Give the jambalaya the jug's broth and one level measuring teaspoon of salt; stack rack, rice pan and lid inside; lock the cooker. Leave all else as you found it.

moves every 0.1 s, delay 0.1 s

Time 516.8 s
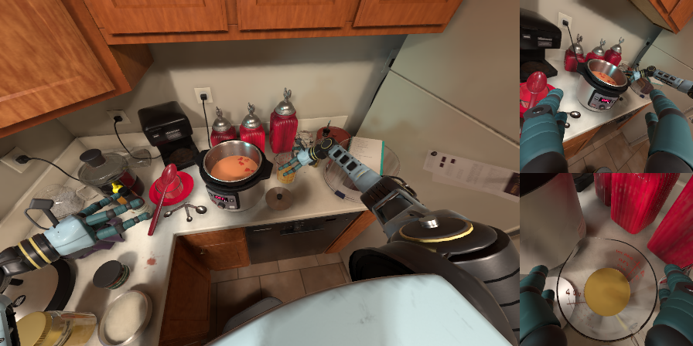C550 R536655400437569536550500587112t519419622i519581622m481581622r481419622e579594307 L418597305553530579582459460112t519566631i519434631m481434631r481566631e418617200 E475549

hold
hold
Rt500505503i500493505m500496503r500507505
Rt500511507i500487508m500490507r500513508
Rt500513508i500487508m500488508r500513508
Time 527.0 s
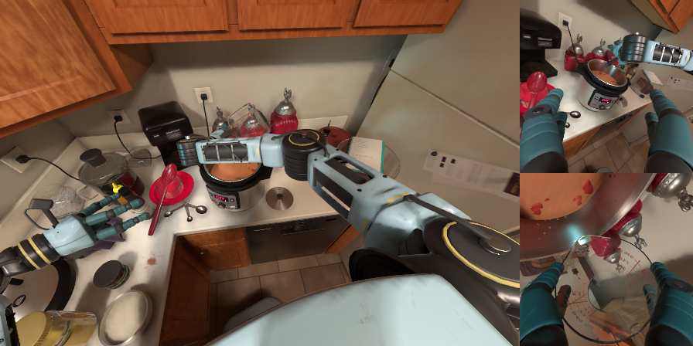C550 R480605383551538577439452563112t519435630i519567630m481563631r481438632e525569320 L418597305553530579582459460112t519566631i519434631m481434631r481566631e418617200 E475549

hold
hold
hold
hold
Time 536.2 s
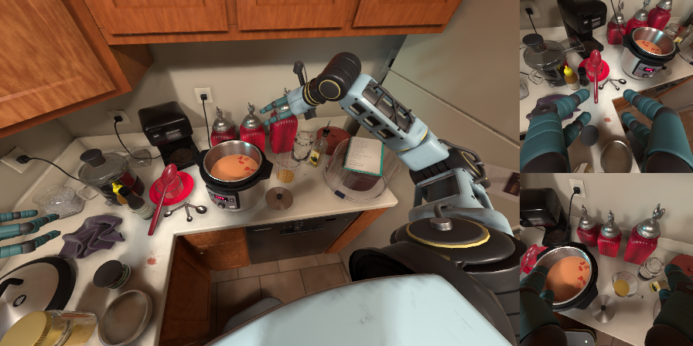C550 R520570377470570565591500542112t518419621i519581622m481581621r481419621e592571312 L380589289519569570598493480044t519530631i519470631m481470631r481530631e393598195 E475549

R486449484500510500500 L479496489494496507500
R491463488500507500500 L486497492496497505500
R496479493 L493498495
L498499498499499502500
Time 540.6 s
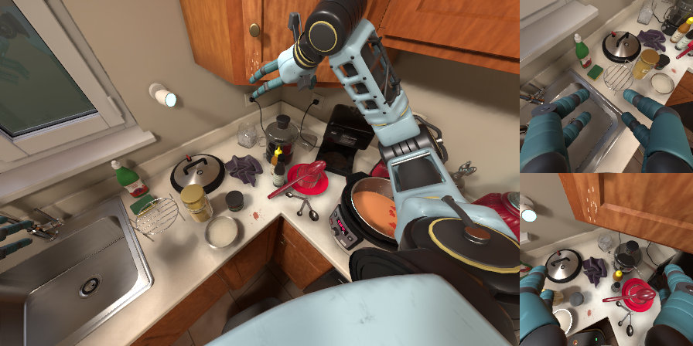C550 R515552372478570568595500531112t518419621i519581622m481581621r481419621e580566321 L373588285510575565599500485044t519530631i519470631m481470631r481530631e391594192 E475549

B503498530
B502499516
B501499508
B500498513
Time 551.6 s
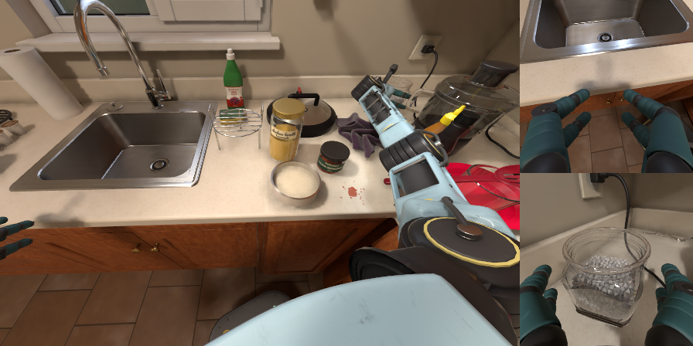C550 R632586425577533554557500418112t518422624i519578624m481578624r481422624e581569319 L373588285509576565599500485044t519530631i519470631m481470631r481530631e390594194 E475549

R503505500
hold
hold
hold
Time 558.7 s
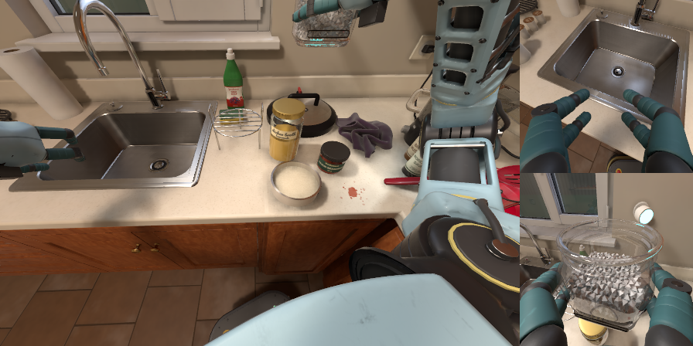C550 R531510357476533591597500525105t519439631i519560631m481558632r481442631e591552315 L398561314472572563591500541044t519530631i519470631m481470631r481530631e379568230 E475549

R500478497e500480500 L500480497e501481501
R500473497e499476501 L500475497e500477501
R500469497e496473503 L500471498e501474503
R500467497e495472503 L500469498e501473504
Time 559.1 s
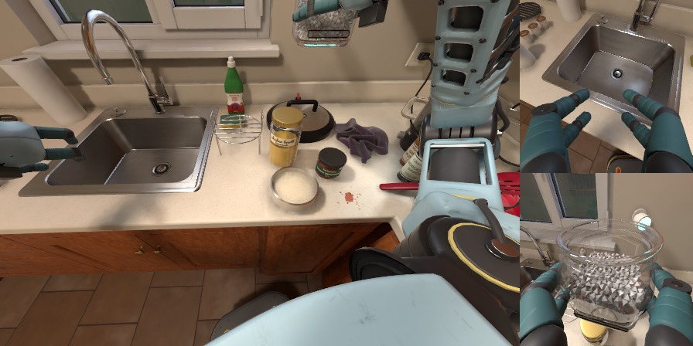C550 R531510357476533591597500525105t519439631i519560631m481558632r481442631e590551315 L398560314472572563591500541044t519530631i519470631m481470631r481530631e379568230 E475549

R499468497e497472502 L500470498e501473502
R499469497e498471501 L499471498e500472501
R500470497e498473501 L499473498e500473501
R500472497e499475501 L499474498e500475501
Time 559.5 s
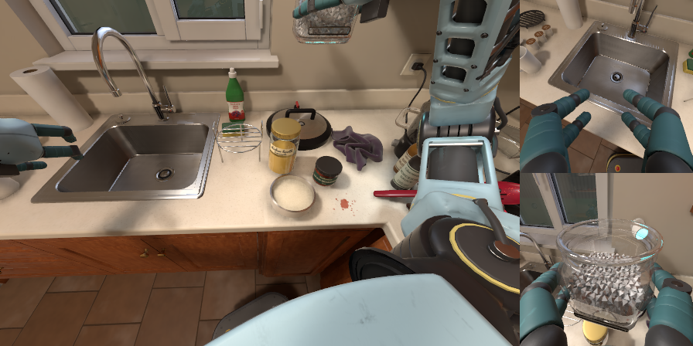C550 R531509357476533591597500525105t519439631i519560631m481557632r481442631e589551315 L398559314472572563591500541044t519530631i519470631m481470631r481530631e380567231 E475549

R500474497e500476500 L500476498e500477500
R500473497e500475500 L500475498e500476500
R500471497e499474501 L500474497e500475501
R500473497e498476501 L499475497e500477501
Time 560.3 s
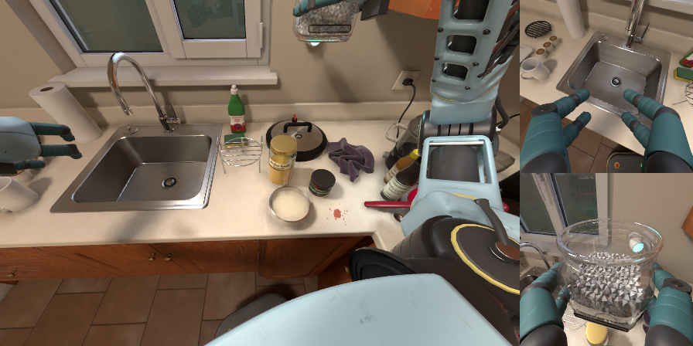C550 R531509357476533591597500525105t519439631i519560631m481557632r481442631e590551315 L398559314472572563591500541044t519530631i519470631m481470631r481530631e380567231 E475549

R500470496e499472501 L500472497e500473501
R500472496m500449496e499474501 L500474497e500475501
R500474496e499476501 L499476497e500477501
R499475497e499478501 L499478498e500478501
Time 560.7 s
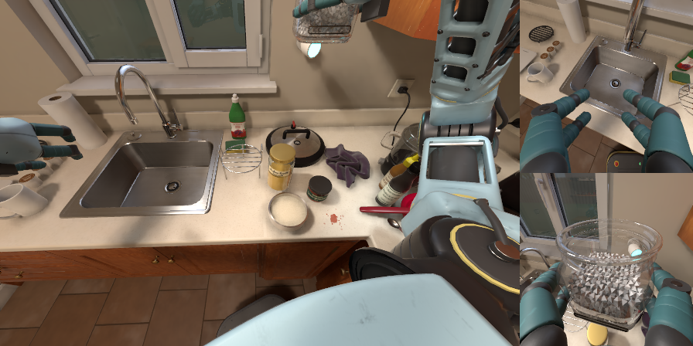C550 R531509357476533591597500525106t519438631i519560632m481557632r481442631e590551315 L398559314472572563591500541044t519530631i519470631m481470631r481530631e379567231 E475549

R499477497e499479501 L499479498e500480500
R500476497e499478501 L500478498e501479501
R500472497e499475501 L500474497e501476501
R500470496e499472500 L500473497e500473501
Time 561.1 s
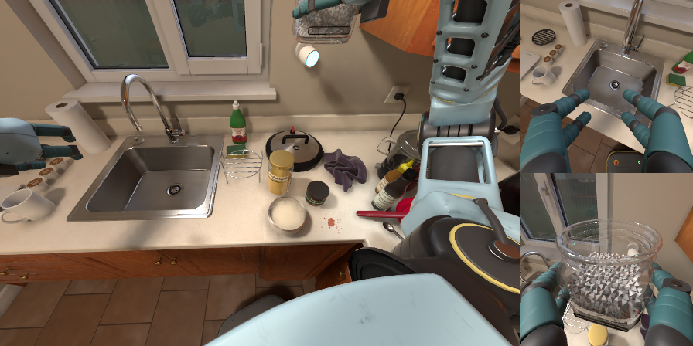C550 R531509357476533591597500525106t519438631i519560632m481557632r481442631e590551315 L398560314472572563591500541044t519530631i519470631m481470631r481530631e380568230 E475549

R500473496e499475500 L500476497e500476500
R500474496e499476501 L500476498e500477501
R500473497e499476501 L500475498e501477501
R499473497e500475500 L499475498e500475500
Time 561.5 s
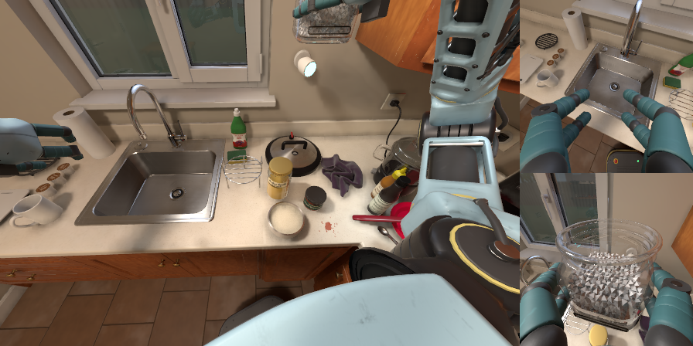C550 R531509357476533591597500525106t519438631i519560632m481557632r481442631e590552315 L398560314472572563591500541044t519530631i519470631m481470631r481530631e379569230 E475549

R500476497e502476499 L499478497e500477499
R500481496e503480498 L499483497e500480498
R500486496e503487498 L500488497e500487498
R500491497 L500493497
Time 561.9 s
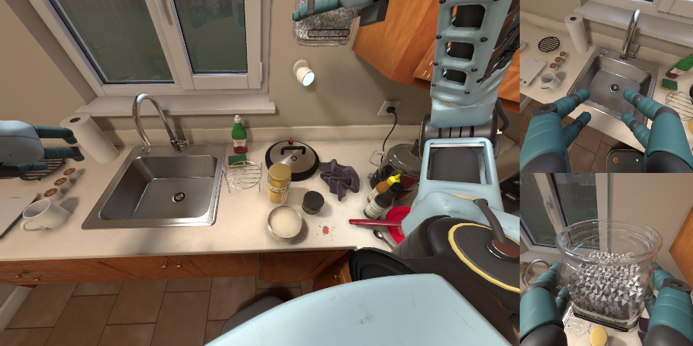C550 R531510357476533591597500525106t519438631i519560632m481557632r481442631e590552315 L398561314471572563591500541044t519530631i519470631m481470631r481530631e379569230 E475549

R500494497
hold
hold
B500500497
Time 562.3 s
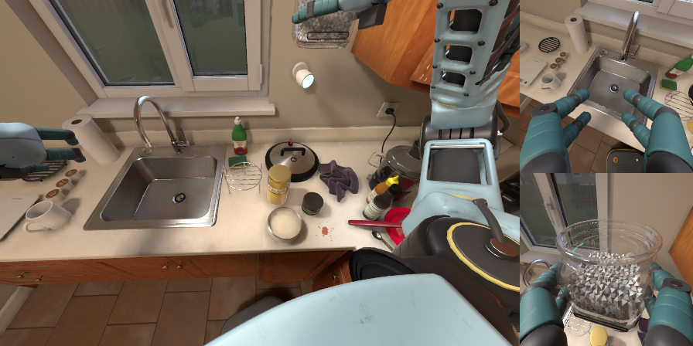C550 R531511357476533591597500525106t519438631i519560632m481557632r481442631e591552314 L398561314472572563591500541044t519530631i519470631m481470631r481530631e379568229 E475549

B499501488
B499502474
B498502460
B497502449
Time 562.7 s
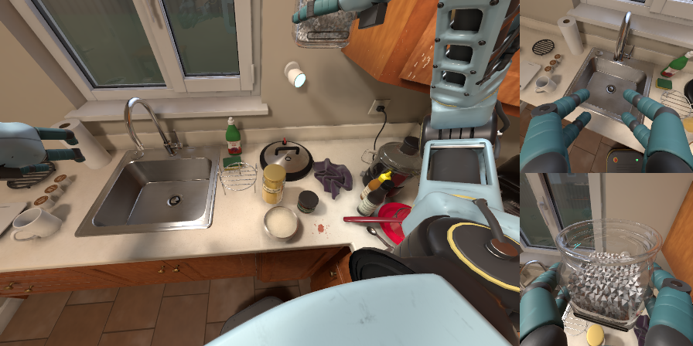C550 R531511357476533591597500525106t519437631i519560632m481557632r481442631e591552314 L399561314472572563591500541044t519530631i519470631m481470631r481530631e380568229 E475549

Rt499516503i501448497m501449496r501549498 B497503440
B497504433
L500499498 B497504429
B497504428
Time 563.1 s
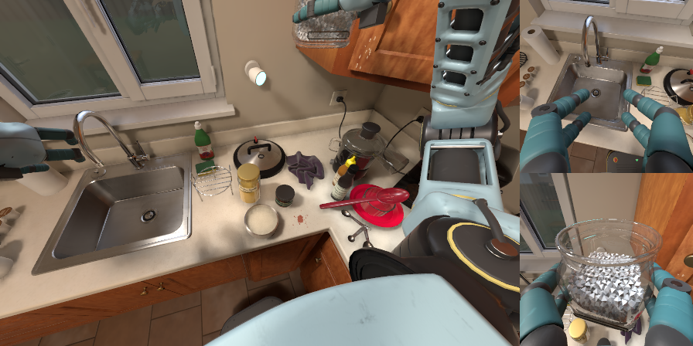C550 R531511357476533591597500525105t518438631i519560632m481557632r481442631e591552314 L398561314472572563591500541044t519530631i519470631m481470631r481530631e379568229 E475549

B497504431
B497504437
B497503446
B498503456
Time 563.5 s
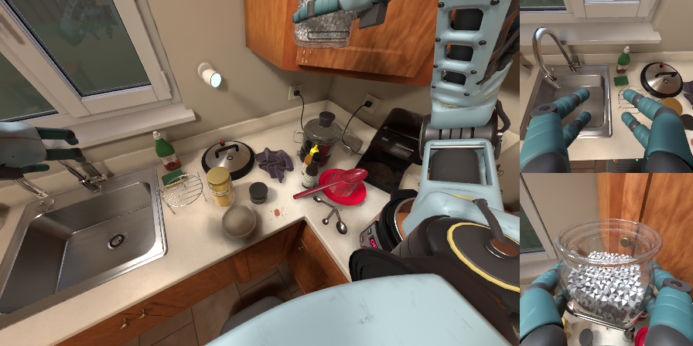C550 R531511357476533591597500525105t518439631i519560632m481557632r481442631e591552314 L398561314471572563591500541044t519530631i519470631m481470631r481530631e379568229 E475549

B499502469
B499501484
B499500492
B499500487
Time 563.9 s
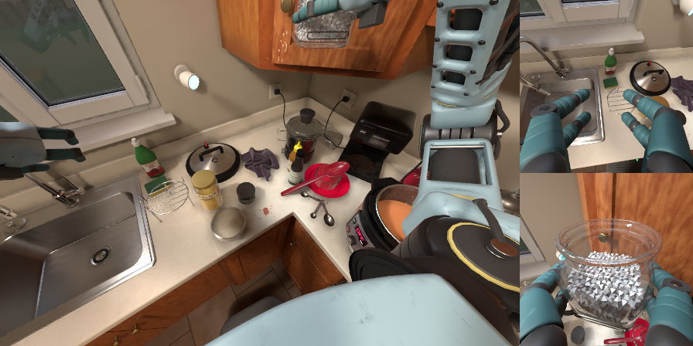C550 R531511357476533591597500526105t518439631i519560632m481557632r481442631e590552315 L398561314471572563591501541044t519530631i519470631m481470631r481530631e379568229 E475549

B498501474
B497501460
B497501447
B496501438
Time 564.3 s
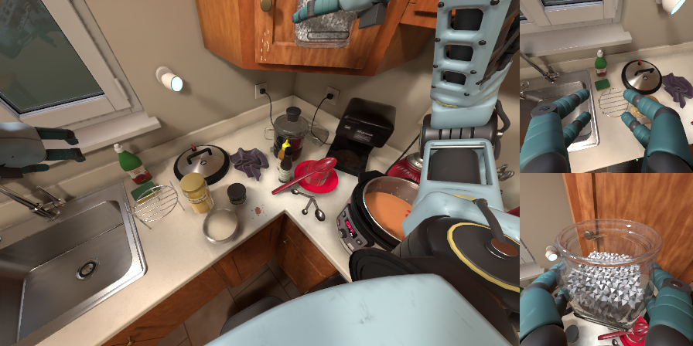C550 R531511357476533591597500525105t518438631i519560632m481557632r481442631e591552314 L399561314472572563591500541044t519530631i519470631m481470631r481530631e380568229 E475549

Rm500450497r500550498 B495502432
B495502429
B496502429
B496502431
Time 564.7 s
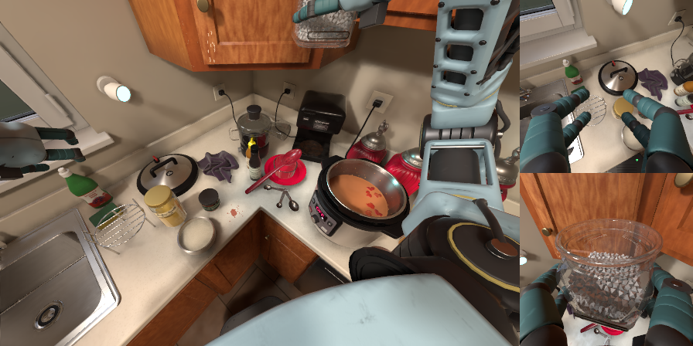C550 R531511357476533591597500525105t518439631i519560632m481557633r481442631e591552314 L398561314471572563591500541044t519530631i519470631m481470631r481530631e379568229 E475549

B496502437
B496501446
B497501457
B498501469
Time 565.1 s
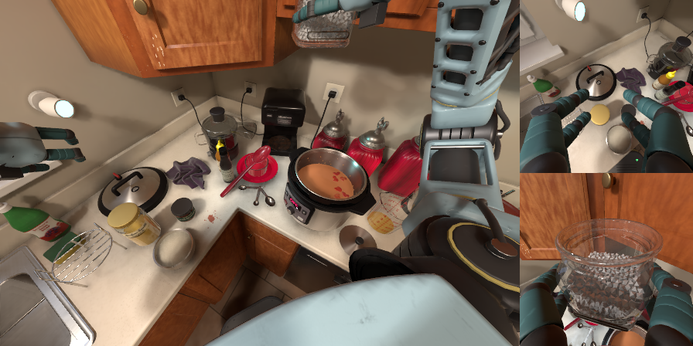C550 R531511357476533591597500525105t518439631i519560632m481557633r481442631e589552316 L398561314471572563591500541044t519530631i519470631m481470631r481530631e379568228 E475549

B499500483
B499500492
B499500487
B498500474
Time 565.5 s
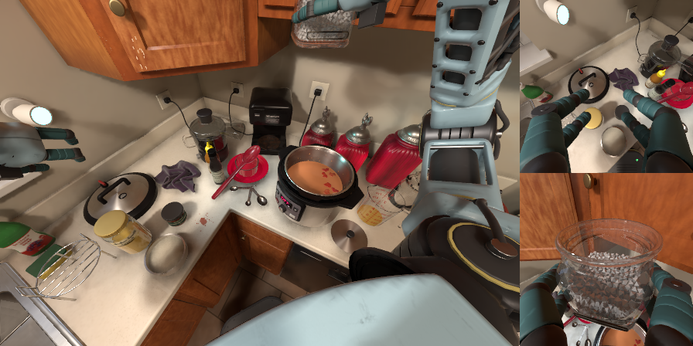C550 R531511357476533591597500525105t518439631i519560632m481557633r481442631e591552314 L398561314472572563591500541044t519530631i519470631m481470631r481530631e380568229 E475549

B497499459
B496499447
B496499438
B495499432
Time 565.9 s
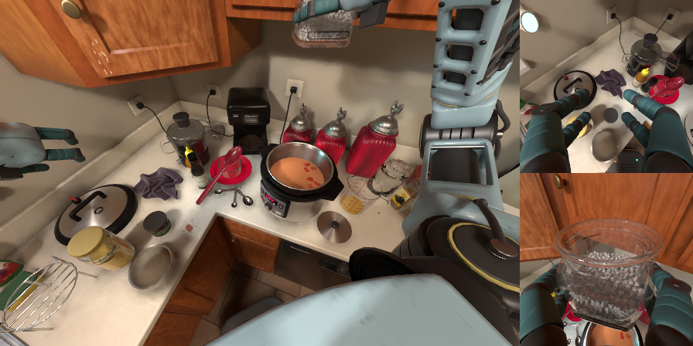C550 R531511356476533591597500525105t518439631i519560632m481557633r481442631e591552314 L399561314472572563591500541044t519530631i519470631m481470631r481530631e380568229 E475549

B495499429
B495500429
B495500432
B495499438
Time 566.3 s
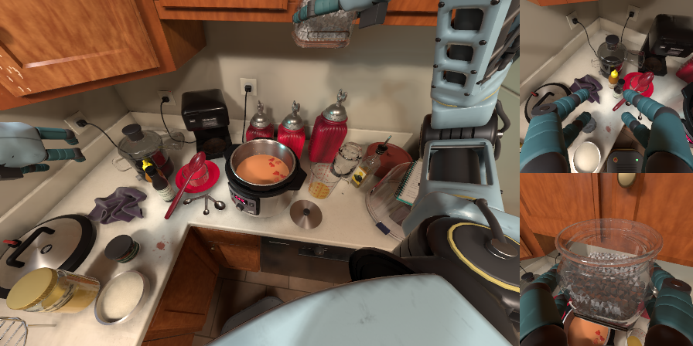C550 R531511357476533591597500525105t518439631i519560632m481557633r481442631e591552314 L398561314471572563591500541044t519530631i519470631m481470631r481530631e379568229 E475549

Rt501515504 B496499447
B497500458
B498500472
B499500487
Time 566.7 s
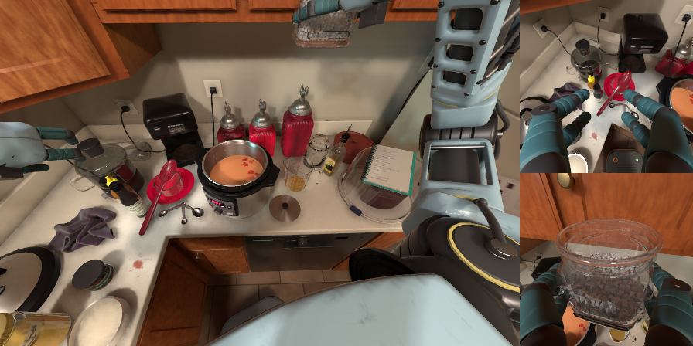C550 R531511357476533591597500525106t518438631i519560632m481557633r481442631e590552314 L398561314471572563591501541044t519530631i519470631m481470631r481530631e379568230 E475549

hold
hold
hold
hold
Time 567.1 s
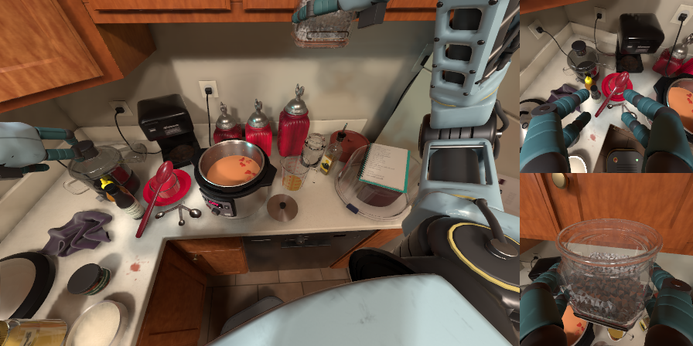C550 R531511357476533591597500525106t519438631i519560632m481557633r481442631e591552314 L398561314472572563591500541044t519530631i519470631m481470631r481530631e380568230 E475549

hold
L503505499498499499500
L505513501496497498500e501498505
L510527504493494496500e502497509
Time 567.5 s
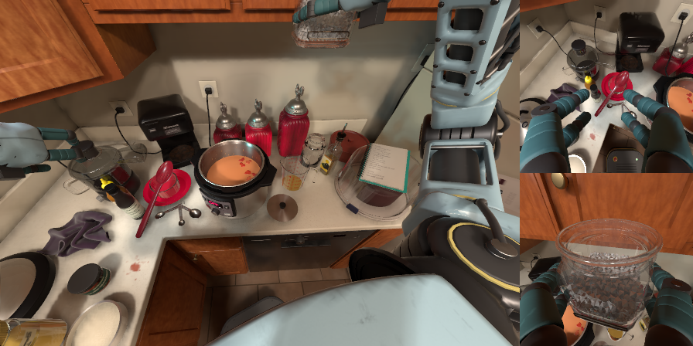C550 R531511357476533591597500525106t519438631i519560632m481557633r481442631e591552314 L399563315471574561591500542044t519530631i519470631m481470631r481530631e380568231 E475549

L514539506489492494500e504495514
L518548508487490492500e507500519
L520552509486489491500e509500522
L521554509486489491500e512505524
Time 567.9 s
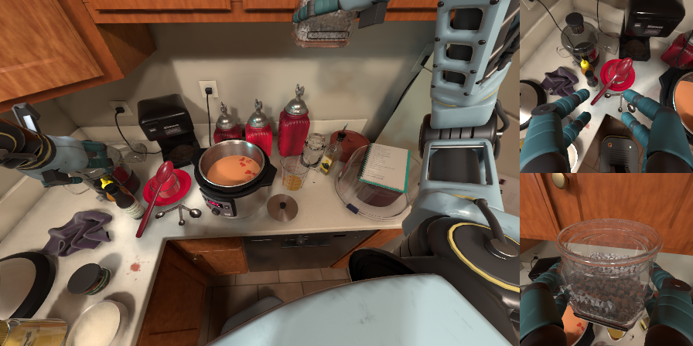C550 R531511357476533591597500525106t519438631i519560632m481557633r481442631e591552314 L405579318472584546585500552044t519530631i519470631m481470631r481530631e382568236 E475549

L521554509486489490500e513506524
L521555509487488490500e514507523
L520555509488487490500
L519556509489487490500
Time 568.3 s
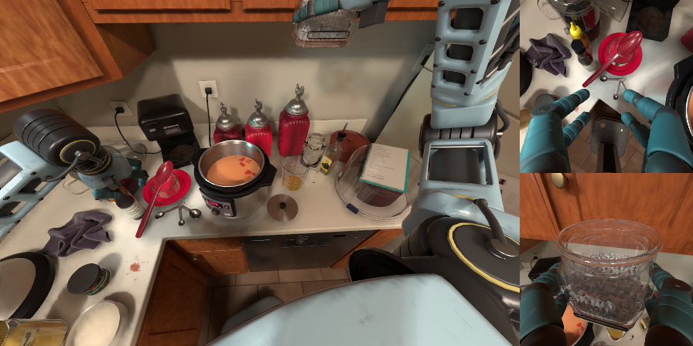C550 R531511357476533591597500525106t519438631i519560632m481557633r481442631e591552314 L413599322477594527576501564044t519530631i519470631m481470631r481530631e387570244 E475549

L519556510490487489500
L519557511491486489500
L520557511492486489500
L519557511493485490500
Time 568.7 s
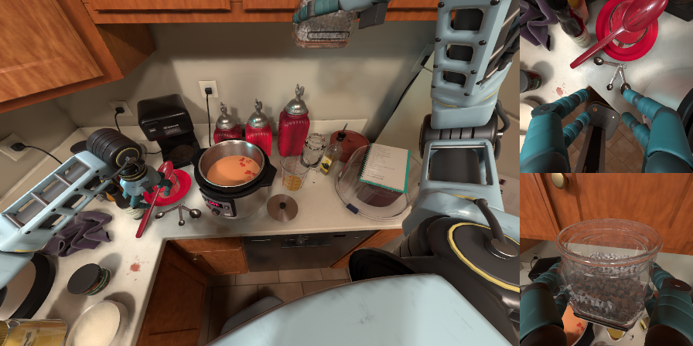C550 R531511357476533591597500525106t519438631i519560632m481557633r481442631e591552314 L420620326486598511564501576044t519530631i519470631m481470631r481530631e394577251 E475549

L519557511494485490500
L518556510495486490500
L516553509496488491500
L511541507498491494500
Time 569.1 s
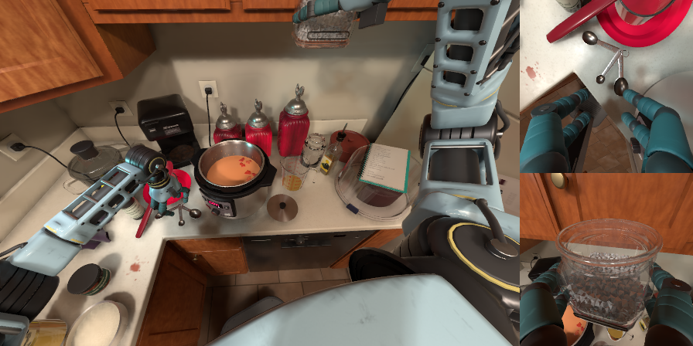C550 R531511356476533591597500525106t519438631i519560632m481557633r481442631e591552314 L427640330497600500550501586044t519530631i519470631m481470631r481530631e404584256 E475549

L507529505
L503515502501498498500
L501506499
hold
